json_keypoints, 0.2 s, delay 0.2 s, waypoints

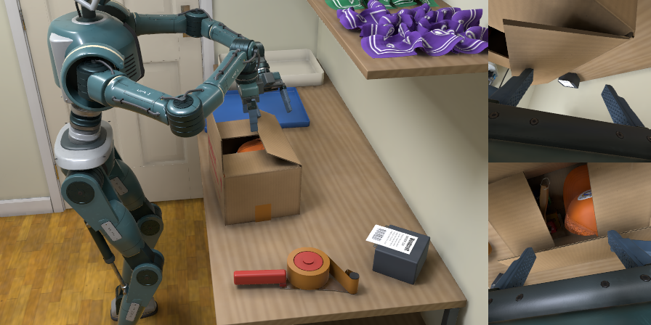R 467 -200 1062, 8 1 -100, -4 100 1, 110. L 555 -96 1025, 21 -68 -70, 92 37 -9, 104. Base. Camera 260 -1674 1828, 11 84 -53, 99 -13 -1
{"right": {"points": [457.7, -201.0, 1182.1, 469.7, -264.8, 1062.1, 464.3, -135.1, 1062.8]}, "left": {"points": [530.0, -14.0, 1109.5, 612.6, -72.7, 1020.1, 497.8, -119.1, 1030.9]}, "base": [0.0, 0.0, 0.000]}

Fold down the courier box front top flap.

{"right": {"points": [426.4, -213.8, 1239.2, 431.2, -278.1, 1119.0, 425.8, -148.4, 1119.5]}, "left": {"points": [536.3, -13.1, 1054.5, 605.6, -77.7, 958.2, 490.1, -117.1, 981.6]}, "base": [0.1, -0.1, 0.000]}
